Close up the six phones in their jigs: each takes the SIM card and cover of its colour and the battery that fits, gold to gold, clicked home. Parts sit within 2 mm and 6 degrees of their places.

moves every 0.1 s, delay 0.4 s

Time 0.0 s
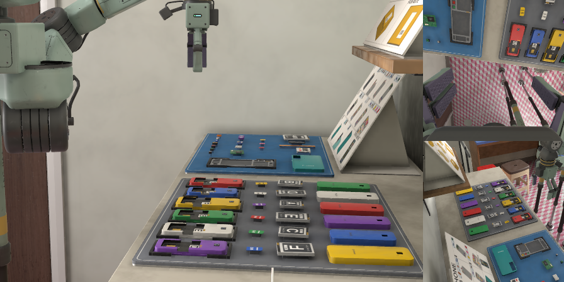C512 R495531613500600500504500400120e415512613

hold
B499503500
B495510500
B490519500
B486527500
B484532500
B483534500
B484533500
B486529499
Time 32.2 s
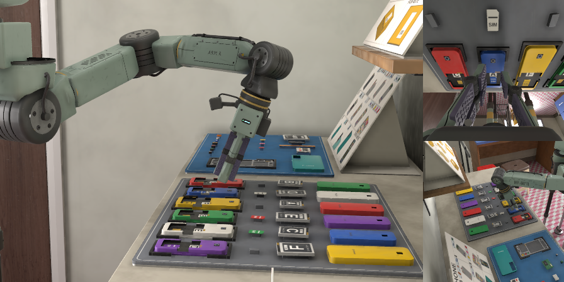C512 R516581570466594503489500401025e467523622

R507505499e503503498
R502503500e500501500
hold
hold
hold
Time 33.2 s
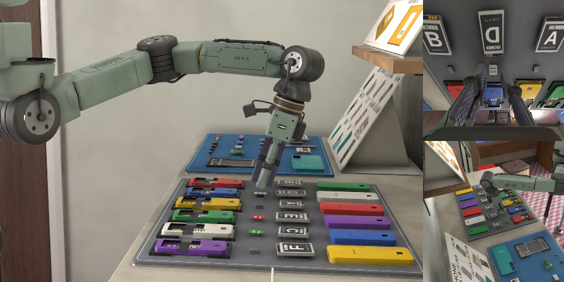C512 R531584568471596503489500401025e474526617

R500504500
hold
hold
R500500500500500500492
hold
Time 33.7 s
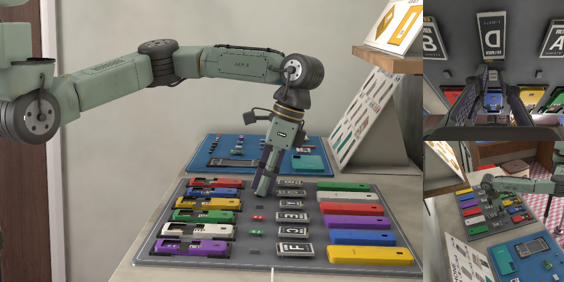C512 R531588568471596503490500401021e474528617

hold
hold
hold
R500500500500500500497
hold
hold
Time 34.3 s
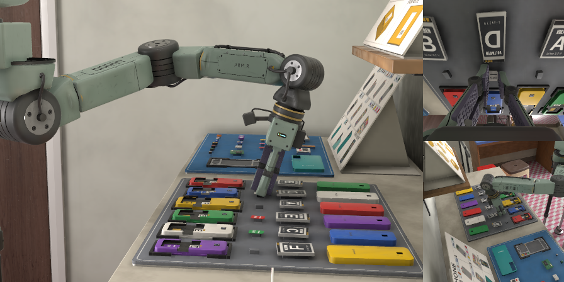C512 R531588568471596503490500401015e474528617

R500495500
R500489499
R496486495500500499500
R491487487500500498500e495489501
R482491474499500496500e493488502
R474496463499500495500e494491502
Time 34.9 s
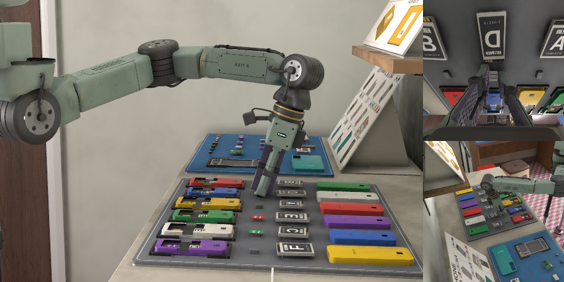C512 R531586568471596503490500401014e474527617

R470500459499500495500e496493501
R470501458499499494500
R469501458499499494500
R470501459499500494500
R470501457499500494500e509500491
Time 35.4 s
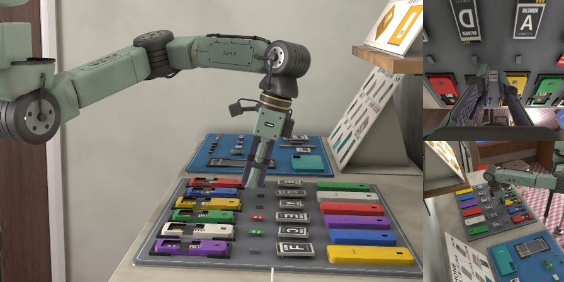C512 R522582556477597503490500401014e471522618

R470501458499500495500e514506488
R470502459498500495500
R471502459498500494500
R473501463499500495500e516496478
R477500468499500496500e519507478
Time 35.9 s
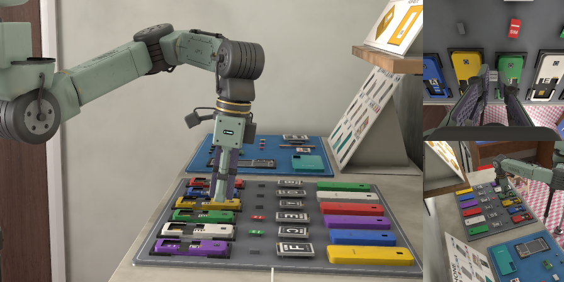C512 R505582533489599502490501400014e475520613

R484501478499500497500e515510484
R490503486e508503490
R496503494e503500495
R499504498
R500504500
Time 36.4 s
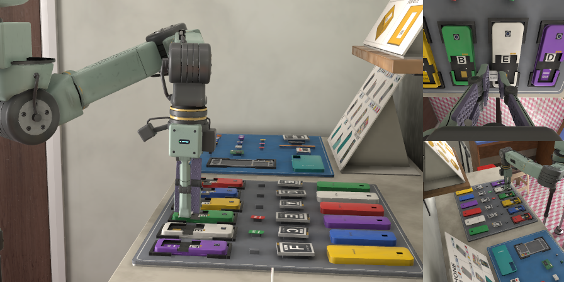C512 R491583513499600500490500400014e484521602

hold
hold
hold
R501503500500499499500
R501505501500498499500
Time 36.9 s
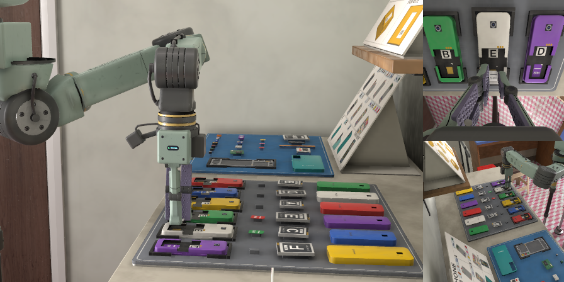C512 R490585510499600500490500400014e485521601

R501504501
R500503500
hold
R500501500500500500504
hold
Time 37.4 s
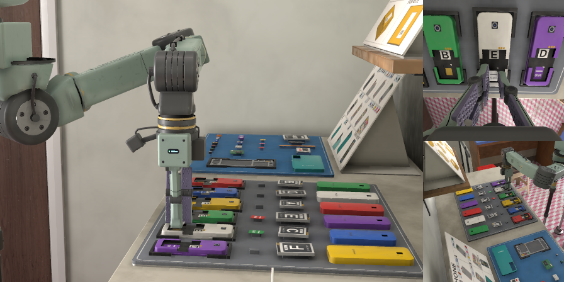C512 R490586511500600500492500400014e485522601

hold
hold
hold
hold
R499497499500501506506
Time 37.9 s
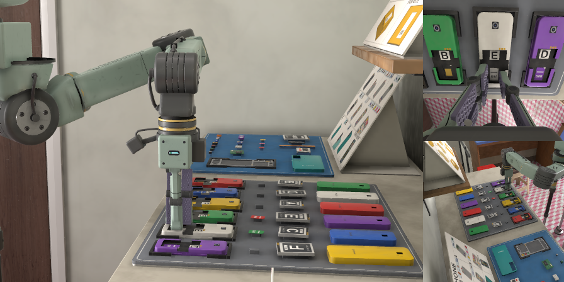C512 R490586511500600500492500400019e485522601

R499493498501502512500
R497493496502502516500
R494495494502501517500
R494498494502500518500
R494500494502500518500
R496502496502500516500
R499503498501500513500e506511492
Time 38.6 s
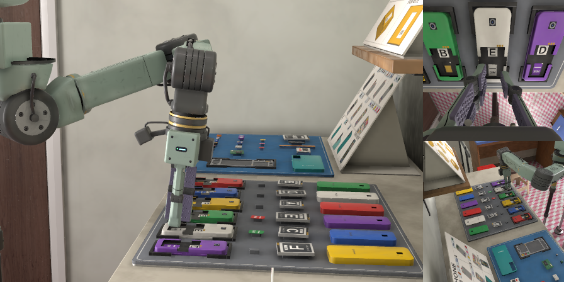C512 R489584510482598502490500401025e489526597

R500504499501500508500
R500504499
R500503499
R500502500
R498502500
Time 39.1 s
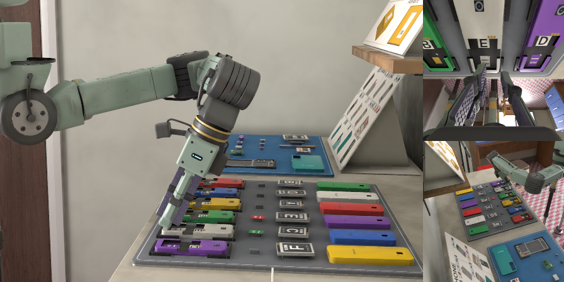C512 R487584507454589504490500401025e493533592

R497502499
hold
R498501498
R498501497
hold
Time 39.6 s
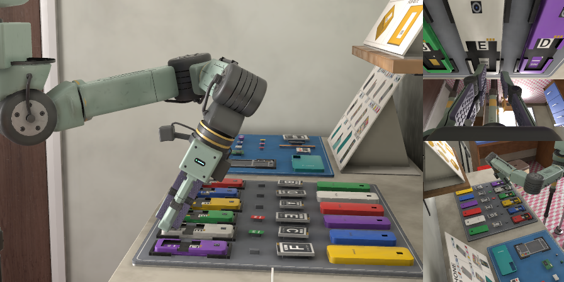C512 R486585507454588505490500401025e493533592

R499498498
R501495500
R505493506499500498500
R509493512499499495500
R508495512499500494500
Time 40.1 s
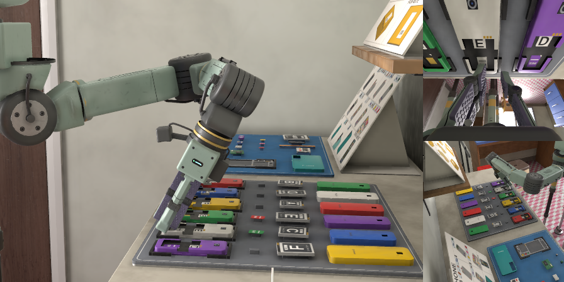C512 R486585506454588505490501401025e494533591

R504497507500500495500
R502499503
R501500501500500499500
hold
hold
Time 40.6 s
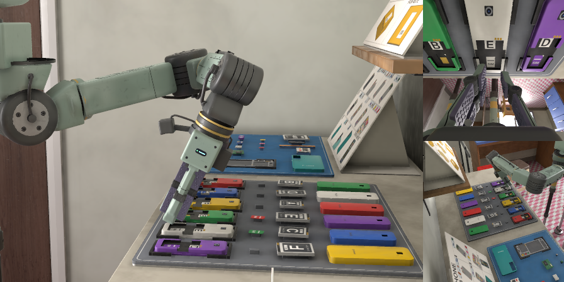C512 R489582510460591504490500401025e491531595

R507497499
R516495498500501499500
R530496496500503497500e504495490
R542499495499504496500e507498484
R549501495499504496500e508500482
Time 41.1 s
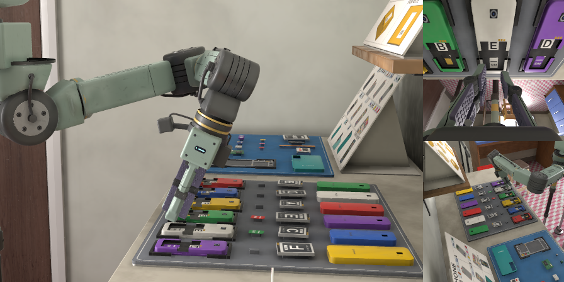C512 R489582511461592504490500400025e491530595

R549502495500504496500
R543502495500503496500
R537503496499503496500
R528504497499502496500
R517506498
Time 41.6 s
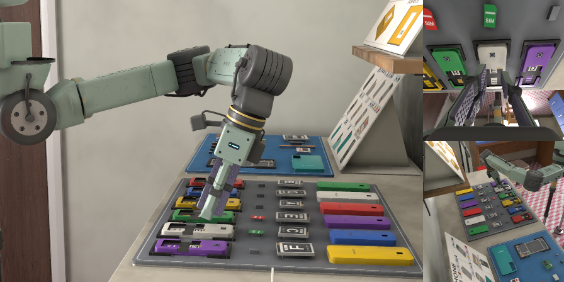C512 R510581509466594505484500401025e495530587

R508505499
R502503500500501499500
R500501500
hold
hold
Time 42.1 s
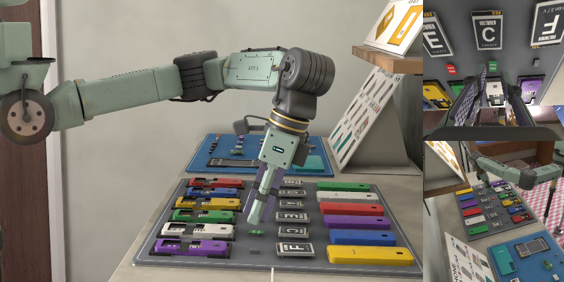C512 R525583507471595505481500402025e497532581

hold
R499504500500501500500e500498499
R499508500500502500496
R500509500
R500507500500501500500
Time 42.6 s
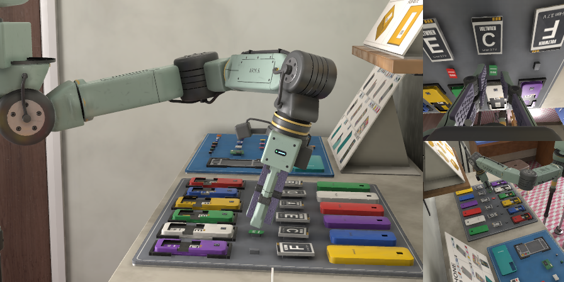C512 R525583507471596506480500402025e497532581

R500505500
R500504500
hold
hold
R500501500500500500492
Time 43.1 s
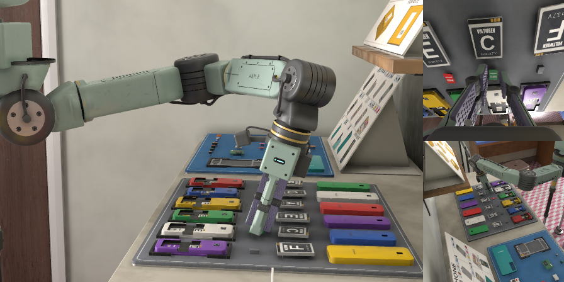C512 R525587507471596507478500402021e497533581

hold
hold
hold
R500500500
hold
R500500500500500500497
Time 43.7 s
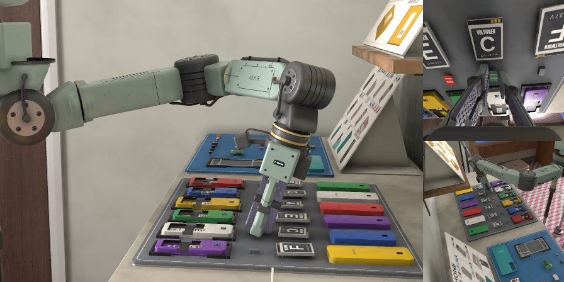C512 R525588507472596507478500402015e497534581

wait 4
R500495500
R499489501
R494486504499499499500
R486486510499498497500
R474491521499497493500e483487537
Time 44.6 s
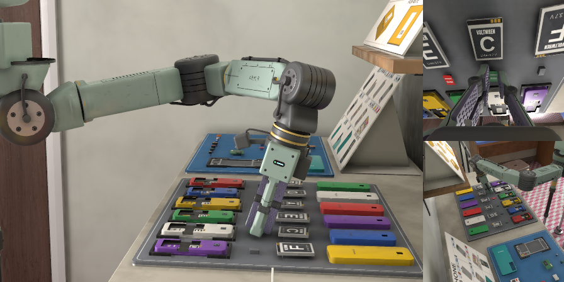C512 R525588507472596507478500402014e497533581

R463498529498496490500e474487551
R458501533498495489500
R456502533498495489500
R460502530498495490500
R466502526499496492500
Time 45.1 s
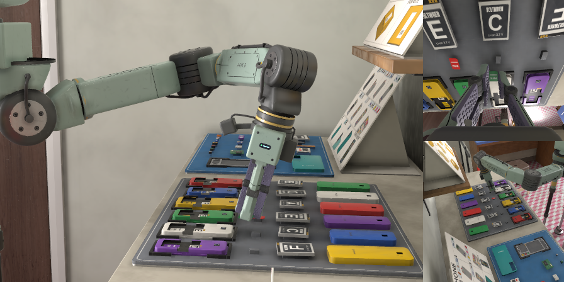C512 R516582513479598504481500402014e490528596

R477502518499497495500e477496523
R486503511500498497500
R494504505
R499504501
R500504500
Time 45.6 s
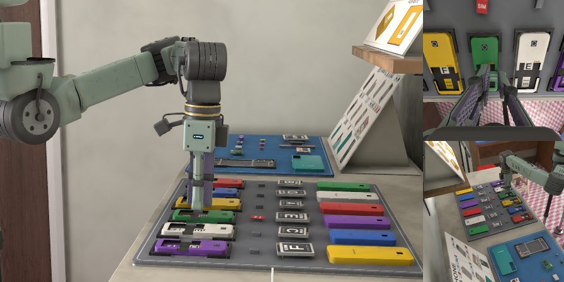C512 R495583529498600500489500401014e473525617

R500502500
R500501500
hold
hold
hold
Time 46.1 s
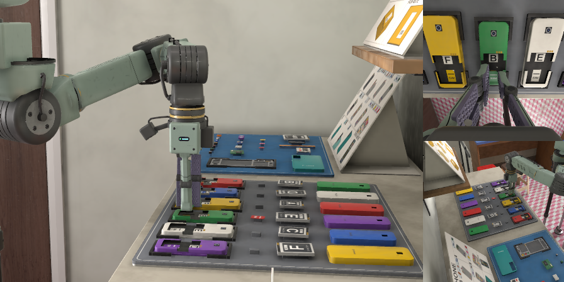C512 R493585531500600500491500400014e472526618

R500502500500501500500
R500504501500502500500
R500504501
R501503500
hold
R500501500500500500504
hold
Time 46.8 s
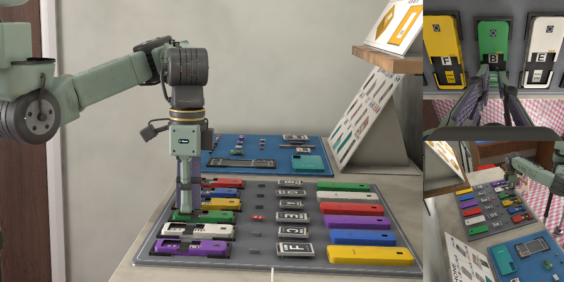C512 R493586531500600500489500401014e472526619

hold
hold
hold
hold
R500496499500499506506
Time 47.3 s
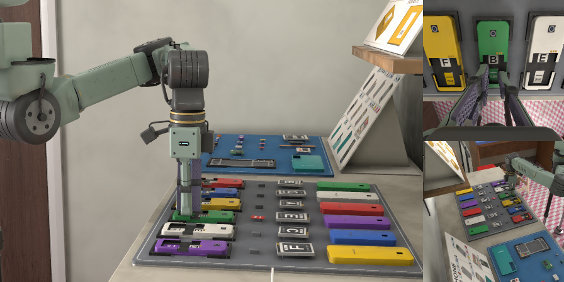C512 R493586531500600500489500401019e472527619

R499493498501499512500
R497494496502499516500
R494496494502500517500
R493497494502500518500
R494499495502500518500e515507484
R497502496502500516500e513507486
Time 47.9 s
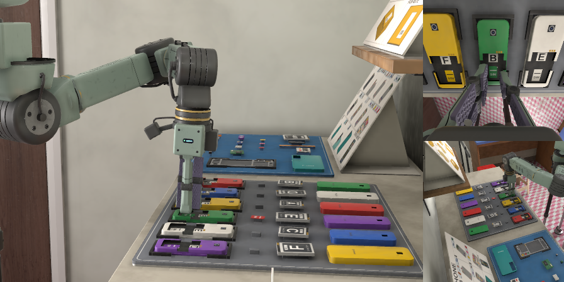C512 R493584530488599501490500401025e476528616

R499504497502500514500
R499504499501500508500
R500504500
R500503500
R499503499
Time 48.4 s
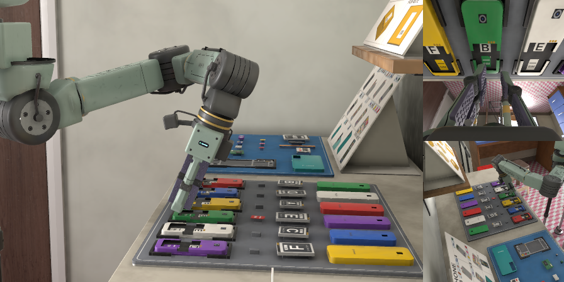C512 R490584528457590504490500400024e483532608

R498502499
R496501499
hold
R498501499
R499501498
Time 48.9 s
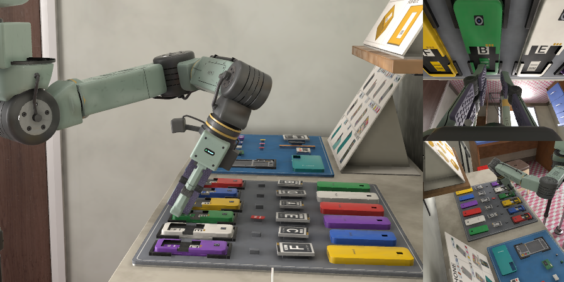C512 R490585527453588505490500400025e484533608

R499501497
R499498498
R501495500499500500500
R505493507499500497500
R509493512499500495500
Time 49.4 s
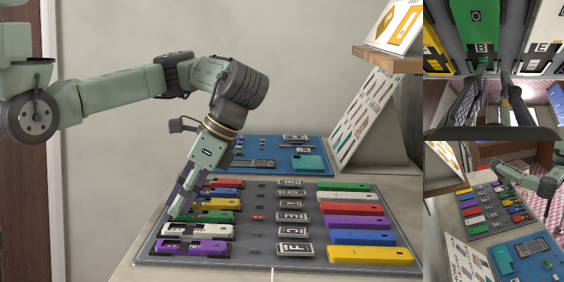C512 R489585527454588505490501400025e484533607

R507495511499500495500
R505497507500500495500
R502499503
hold
hold
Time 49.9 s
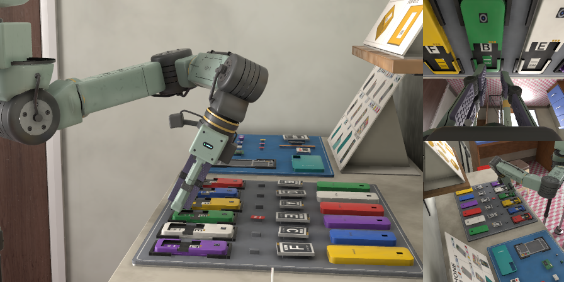C512 R491583530458590504490500400024e481532611

hold
R507497499500501499500
R516495498
R529496497499502498500e506487487
R541499496499504496500e507480482
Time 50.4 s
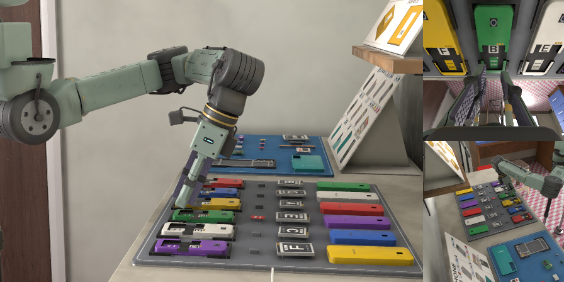C512 R492582531461592504490500400024e480531611

R547500495500504495500e511488479
R548501494499504495500e514498478
R542502495499504496500e513503481
R535503496500503496500e511504483
R525505497500502497500e508504488
